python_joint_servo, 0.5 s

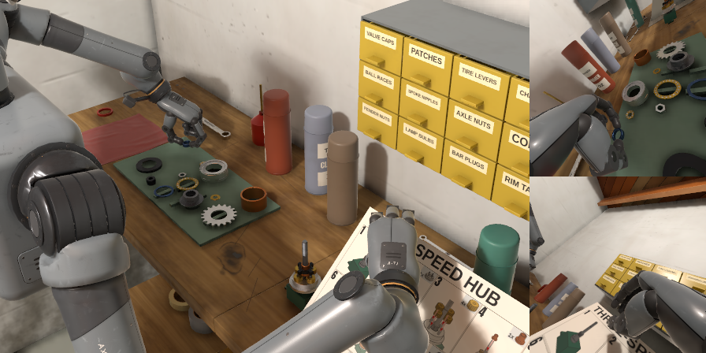R joints -10 22 41 120 109 -71 -56, 472 -358 1131, 62 55 -56, 40 39 83, 12, tips 17 32 124, 25 61 124, 6 61 124, -14 61 121. L joints 65 88 -91 96 130 -30 -54, 550 375 943, 2 0 -100, -66 75 -1, 8, tips 17 -28 108, 25 -62 109, 6 -44 69, -13 -41 61. Torso joints 753. Base. Camera -139 -918 1780, 48 68 -54, 80 -60 -5
right.servo_j([-0.183, 0.384, 0.710, 2.099, 1.905, -1.240, -0.983])
right.gripper.move(0.012)
right.move_thumb(0.017, 0.032, 0.124)
right.move_index(0.025, 0.061, 0.124)
right.move_middle(0.006, 0.061, 0.124)
right.move_ring(-0.014, 0.061, 0.121)
left.servo_j([1.135, 1.531, -1.582, 1.683, 2.266, -0.526, -0.941])
left.gripper.move(0.008)
left.move_thumb(0.017, -0.028, 0.108)
left.move_index(0.025, -0.062, 0.109)
left.move_middle(0.006, -0.044, 0.069)
left.move_ring(-0.013, -0.041, 0.061)
torso.move(0.753)
base.move(0.000, 0.000, 0.000)

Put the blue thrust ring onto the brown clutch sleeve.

right.servo_j([-0.183, 0.384, 0.710, 2.100, 1.904, -1.239, -0.981])
right.move_thumb(0.017, 0.032, 0.123)
right.move_index(0.025, 0.061, 0.125)
right.move_middle(0.006, 0.061, 0.125)
left.servo_j([1.362, 1.585, -1.752, 1.993, 1.920, -0.424, -0.472])
left.gripper.move(0.006)
left.move_thumb(0.018, -0.029, 0.107)
left.move_index(0.025, -0.059, 0.108)
left.move_ring(-0.013, -0.040, 0.062)
